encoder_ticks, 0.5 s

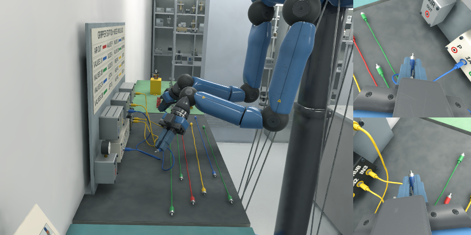R joints -10 -4 109 -38 -82 58, 503 -280 111, 45 -54 -71, -77 -64 0, 11. L joints -23 -1 104 -43 -88 69, 504 200 102, 45 55 -70, 77 -64 0, 11. Torso joints 782. Base. Camera 509 1245 529, -5 -96 -29, -100 4 5
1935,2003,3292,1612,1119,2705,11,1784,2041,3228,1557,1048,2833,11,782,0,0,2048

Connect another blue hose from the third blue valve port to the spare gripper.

1946,1964,3406,1734,1183,2468,0,1653,2063,3266,1593,1068,2719,0,782,0,0,2048
